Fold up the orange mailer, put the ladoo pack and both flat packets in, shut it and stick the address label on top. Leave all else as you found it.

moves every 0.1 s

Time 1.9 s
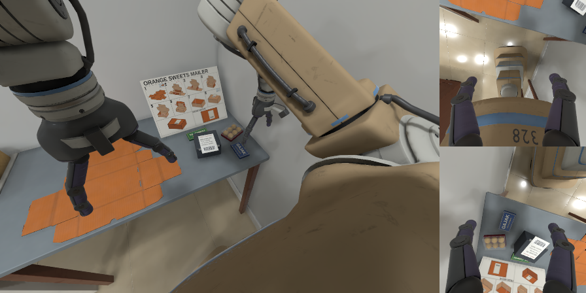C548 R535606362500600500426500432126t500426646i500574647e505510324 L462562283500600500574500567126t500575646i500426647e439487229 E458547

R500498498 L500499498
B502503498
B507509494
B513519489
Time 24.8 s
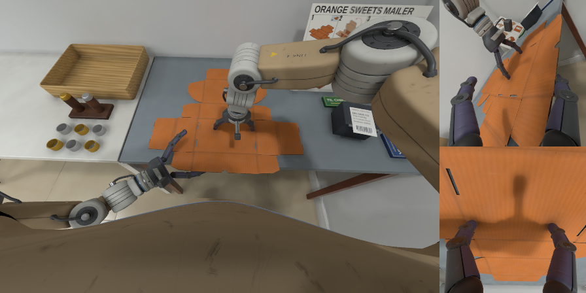C564 R512632332501598521400500503126t500427646i500572646e557541302 L477620302580512559536570438126t500577645i500426647e376584248 E503563

L509465523497514505500e485467534
L510469531497516506500t500496502
R502504498500500500500t500501501 L511475536497515506500t500494503
R501503497 L510482538498514504500t500494503
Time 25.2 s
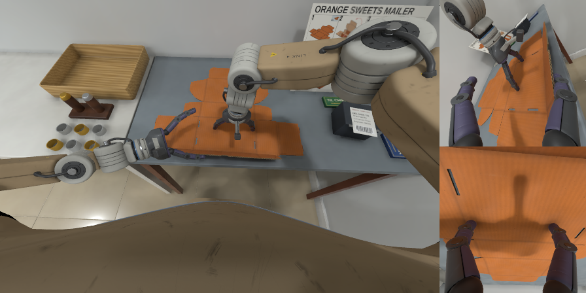C564 R513633332501598521400500503126t500426645i500574646e557541302 L481609313589521540516569429126t500577645i500426647e372571262 E503563

Ri500498501 L508489538499511503500
Rt500503501i500497501 L506497538500509503500t500495502
L505505536500507502500t500494502
Ri500496502 L504513531501505501500
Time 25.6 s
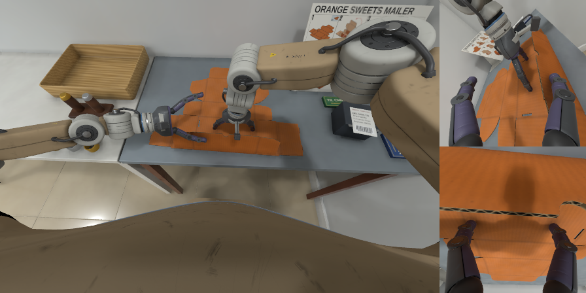C564 R512633332501598521400500503126t500426645i500574646e557541301 L483609328593524528504568427126t500574646i500426647e377568274 E503563

Rt500504502 L503519525501504501500
Ri500495502 L502523520501503501500
Ri500495502 L500518513
Rt500505502i500495502 L498512508
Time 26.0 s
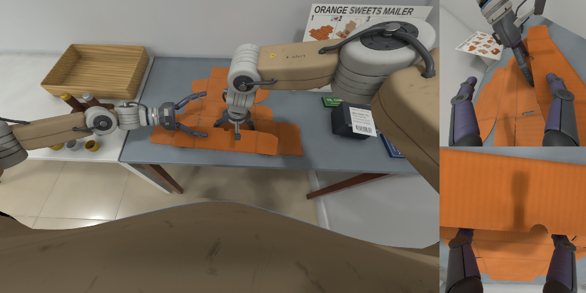C563 R512633333501598521400500503126t500426646i500573646e557541302 L484615334595523521501565424126t500569648i500426647e384571280 E503563

Ri500495502 L494498497505497502500t500503500
L488483482505495502500t500504499e477488483
Ri500494502 L482478466505494501500t500505498e467484472
Rt500506501 L476486453504495500500t500503498
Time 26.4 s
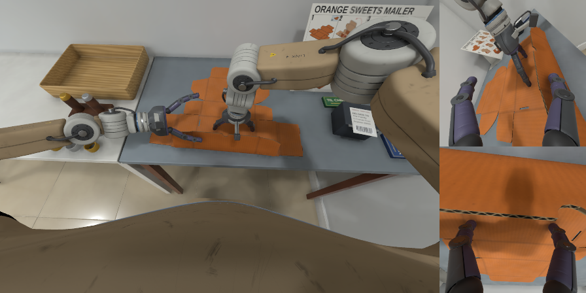C564 R512633332501598521400500503126t500426646i500573646e557541301 L478609324593524529505568427126t500574647i500426647e376566273 E503563

Ri500493502 L465498459502497500500t500502499
L451505477
Rt500507502 L455507501
Rt500507503i500492503 L477503523501503500500
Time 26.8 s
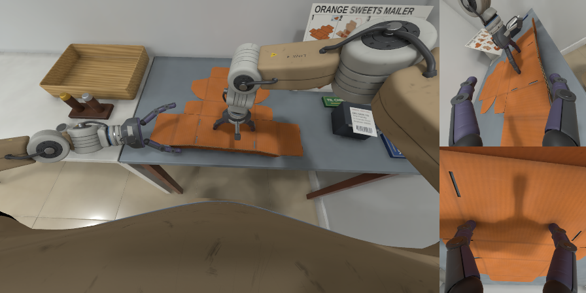C564 R512633332501598521400500503126t500426645i500574646e558541302 L461611319592524530506568427126t500575646i500426647e366560260 E503563

Rt500508503 L500499534501505500500t500499500
L516497532500505500500
Ri500491503 L524497524500504500500
Rt500509503 L530497517500504500500
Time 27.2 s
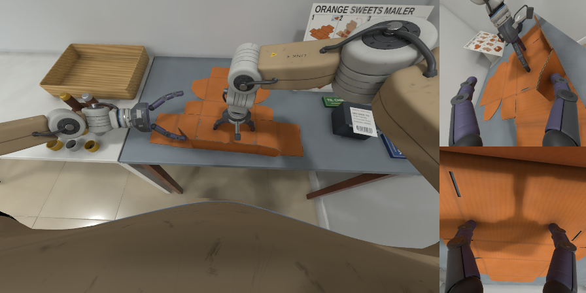C564 R513633332501598521400500503126t500426645i500574646e558541302 L467610331594524523500569427126t500576645i500426647e372563270 E503563

L532498509500504500500t500497502e520506523
Ri500490503 L532499500500503500500e516505517
Rt500510503 L520499497t500497502
L502499499t500497501
